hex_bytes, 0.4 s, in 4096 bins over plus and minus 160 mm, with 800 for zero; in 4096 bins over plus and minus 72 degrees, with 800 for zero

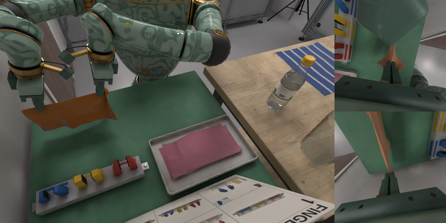R -355 436 345, -24 97 -9, 36 0 -93, 2. L -195 435 406, -24 97 -10, -36 1 93, 2. Base. Camera 595, 3 80 61, 100 -4 0

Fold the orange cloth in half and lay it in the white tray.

7FE8017FC800800800F2F800800800800800800FAD800800805
